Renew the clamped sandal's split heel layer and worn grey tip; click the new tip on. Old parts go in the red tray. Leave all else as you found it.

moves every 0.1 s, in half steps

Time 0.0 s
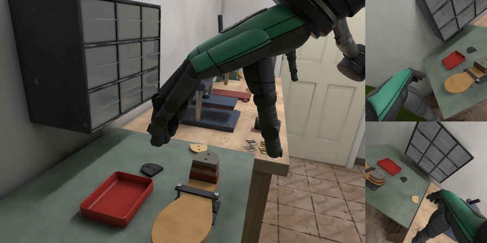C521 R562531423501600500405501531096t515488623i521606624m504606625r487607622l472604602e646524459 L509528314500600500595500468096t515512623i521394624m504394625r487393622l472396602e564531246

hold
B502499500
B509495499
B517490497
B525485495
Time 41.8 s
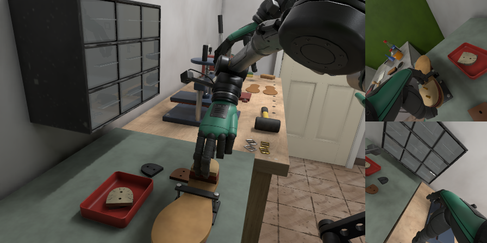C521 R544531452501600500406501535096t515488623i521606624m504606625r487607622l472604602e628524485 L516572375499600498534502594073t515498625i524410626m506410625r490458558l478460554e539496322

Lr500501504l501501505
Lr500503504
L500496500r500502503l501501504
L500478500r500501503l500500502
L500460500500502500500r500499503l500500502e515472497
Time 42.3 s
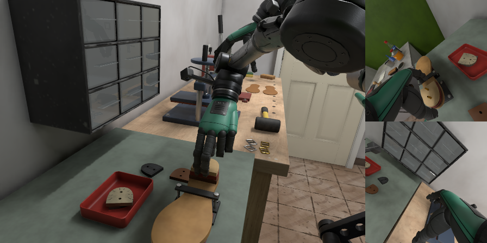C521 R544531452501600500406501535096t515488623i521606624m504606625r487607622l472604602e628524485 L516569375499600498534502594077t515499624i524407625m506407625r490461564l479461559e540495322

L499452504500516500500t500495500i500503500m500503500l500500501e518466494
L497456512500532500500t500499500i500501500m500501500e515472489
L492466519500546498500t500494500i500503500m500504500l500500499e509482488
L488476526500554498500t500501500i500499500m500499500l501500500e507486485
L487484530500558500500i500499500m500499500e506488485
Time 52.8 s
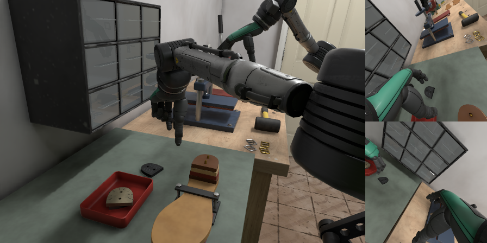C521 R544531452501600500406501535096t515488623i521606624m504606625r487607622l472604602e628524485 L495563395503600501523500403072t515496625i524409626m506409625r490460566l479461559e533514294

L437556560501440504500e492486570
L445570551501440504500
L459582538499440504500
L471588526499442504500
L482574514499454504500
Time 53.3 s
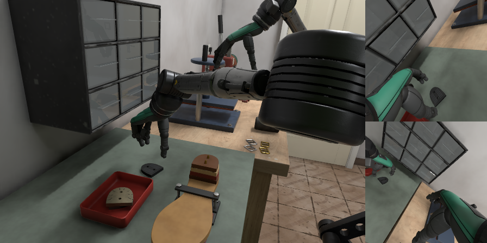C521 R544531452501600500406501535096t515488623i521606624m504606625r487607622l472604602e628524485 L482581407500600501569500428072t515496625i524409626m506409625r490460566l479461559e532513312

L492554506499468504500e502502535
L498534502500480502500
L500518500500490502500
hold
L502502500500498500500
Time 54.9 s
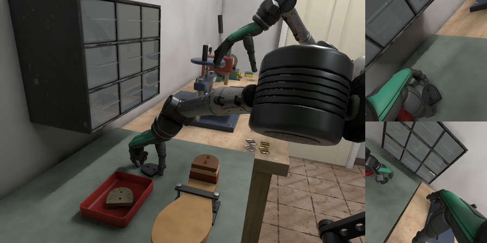C521 R544531452501600500406501535096t515488623i521606624m504606625r487607622l472604602e628524485 L480595407499600501581501441060t515492625i524416626m506418625r490460566l479461559e532517318

Lt500497500i500505500m500505500
Lt500497500i500505500m500505500
Lt500496500i500505500m500505500
Li500505500m500505500
Lt500496500i500505500m500505500
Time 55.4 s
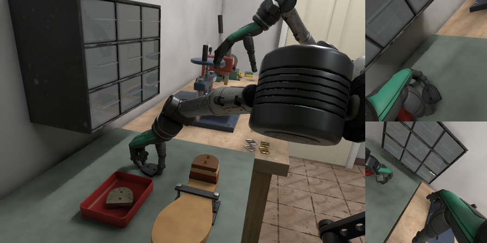C521 R544531452501600500406501535096t515488623i521606624m504606625r487607622l472604602e628524485 L480595407499600501581501441050t515489625i524423626m506424626r490460566l479461559e532517318

Lt500501500i500505500m500500499
Lt500496499i500501499m500502499
L500496500500502500500t501488499i500504499m500505499r500499498l500500498
L500476500500508500500t501480497i499507499m500508498r500500497
L500450498500516500500t501479497i499509499m500510497l500500497
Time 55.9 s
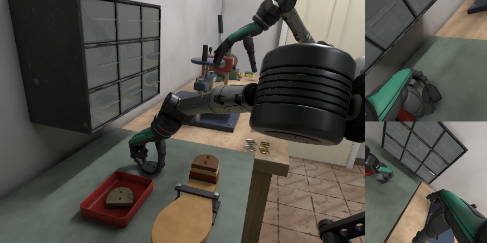C521 R544531452501600500406501535096t515488623i521606624m504606625r487607622l472604602e628524485 L480592407499600501578501438047t515486624i524424625m506425625r491460564l479461557e532517318

L508420494500534500500t501479497i499512498m500512497r500500497e502474466
L513398487500552500500r500500497l501499498e503474449
L526390477502560500500r500500497l501499498
L539396466500562498500t502478496r500500497l500499498
L552414452500562498500
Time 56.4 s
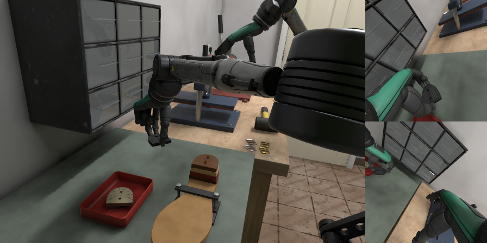C521 R544531451501600500406501535096t515488623i521606624m504606625r487607622l472604602e629524485 L487567402499600501542502409046t515487624i524426625m507426625r491460559l479459554e532512305

L565430441500564498500r499499497l500500498
L575454431500564498500e511510425
L582472426500562498500l500499498e515512427
L583492425500560498500e515520434
L578506428498556498500r500498499e515526442
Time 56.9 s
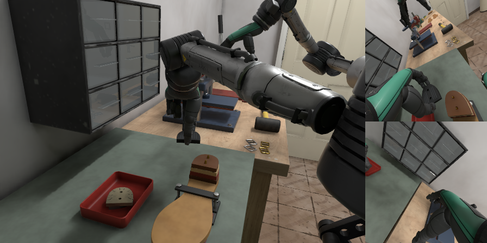C521 R544531452501600500406501535096t515488623i521606624m504606625r487607622l472604602e628524485 L506559384499600502488502401045t515486624i524426625m507426625r490459557l478458551e536515285

L562516444498546498500e514520456
L543518463498532498500
L523514479498520498500
L513512489498510498500
L505506497
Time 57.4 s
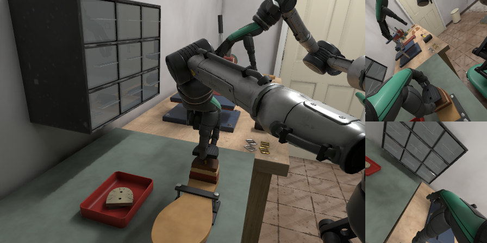C521 R544531452501600500406501535096t515488623i521606624m504606625r487607622l472604602e628524485 L515562377500600502467502406046t515487624i524426625m507426625r490458556l478458551e538519278

hold
hold
L500498500500502500500
hold
L500500500
hold
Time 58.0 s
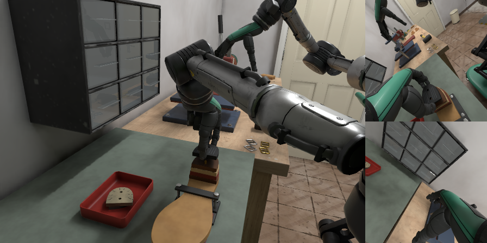C521 R544531452501600500406501535096t515488623i521606624m504606625r487607622l472604602e628524485 L515562377500600502466502406046t515487624i524425625m507426625r490458556l478458551e538519278

hold
hold
L500506498500498500500
L501514496
L501518496500498500500
L500516498
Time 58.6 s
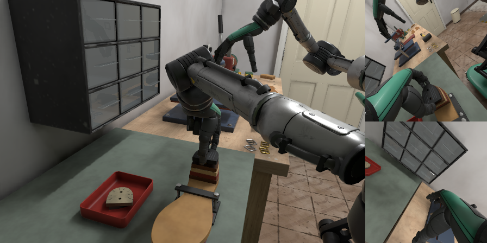C521 R544531452501600500406501535096t515488623i521606624m504606625r487607622l472604602e628524485 L515565376500600502467502405046t515487624i524426625m507426625r490458556l478458551e538520278

L500514500
L500518500
hold
hold
hold
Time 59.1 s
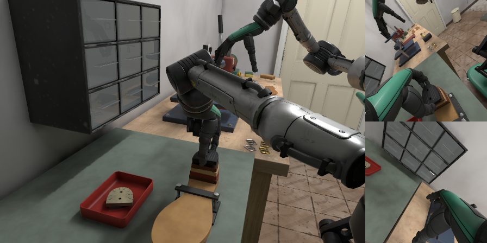C521 R544531451500600500406501535096t515488623i521606624m504606625r487607622l472604602e629524485 L515566376500600502468502405046t515488624i524426625m507427625r490458556l478458551e538521278

Lt503466493i498515497m499516495
Lt504457488i497519496m499520493
Lt505456487i497520495
Lm499520493
L500518500
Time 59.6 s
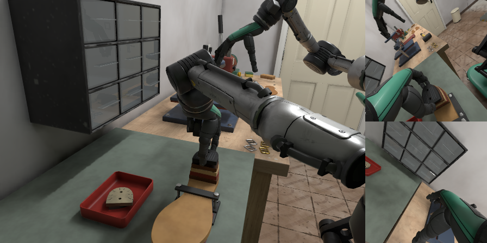C521 R544531451500600500406501535096t515488623i521606624m504606625r487607622l472604602e628524485 L515566376500600502467502405045t515487624i524426625m506427625r490458556l478458551e538521278

L500522500
L500526500
L500528500t504456487i498521495
L500530500
L498532500
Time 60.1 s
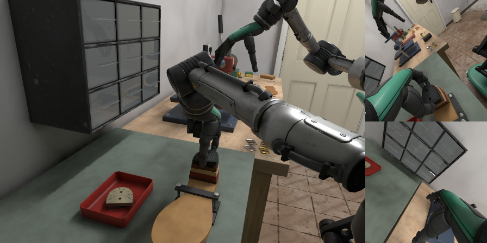C521 R544531451500600500406500535096t515488623i521606624m504606625r487607622l472604602e628524485 L515567376500600503468502405045t515488624i524427625m505428624r490458556l478458551e538521277

L498532498
hold
hold
hold
L498522500
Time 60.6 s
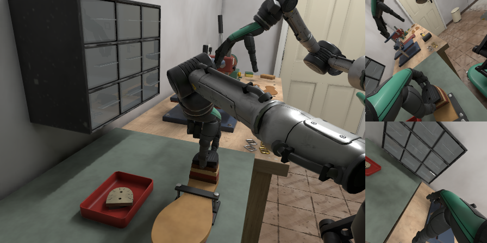C521 R544531451500600500406500535096t515488623i521606624m504606625r487607622l472604602e629524485 L515567376500600502468502405045t515488624i524427625m505428624r490458556l478458551e538522277

L498514500
L498508500
L498502498t502466492i498515497m500515496
Lt500488499i499505499m500505499
Lt500501500i500500499m500500499
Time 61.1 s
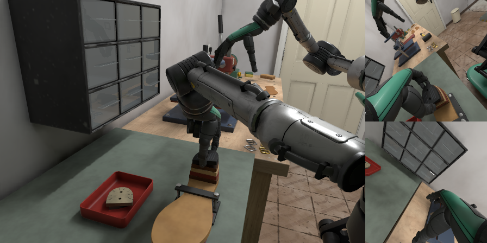C521 R544531452501600500406501535096t515488623i521606624m504606625r487607622l472604602e628524485 L515567376500600502467502405047t515488624i525426625m505427625r490458556l478458551e538522277

L500504500t500502500i500499500m500500499
Lt500502500i500499500m500499500
Lt500502500i500498500m500499500
Lt500503499i500495500m500494500r500501501l500501501
Lt500506499i499489500m501487500r500503503l500502504
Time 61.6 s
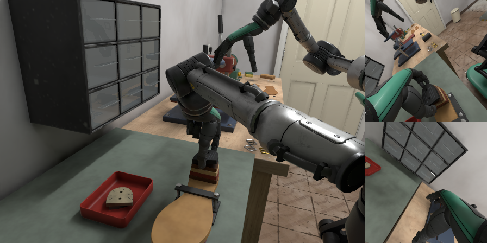C521 R544531452501600500406501535096t515488623i521606624m504606625r487607622l472604602e628524485 L515567376501600502467502405056t515493624i525421625m505422625r490458557l478459552e538522278

Lt500504500i499489501r500501506l500501503
Li499493500r500501504l501501505
Lt500499501m500498501r500500503
Lr500500502l501501504
L500498498t500499500r500500502l500500502
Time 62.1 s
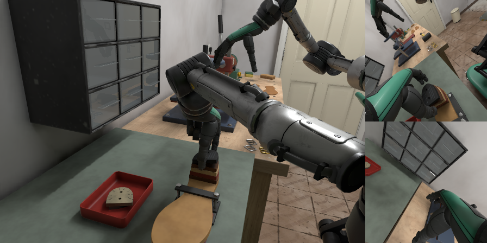C521 R544531452501600500406501535096t515488623i521606624m504606625r487607622l472604602e628524485 L515567376501600502467502405068t515495625i524412625m506412626r490460563l479461558e538522278

L499490494r500500502l500500502
L498480489r500500502
L498472489500502500500r500500502
L499470494e502484498
L500480498
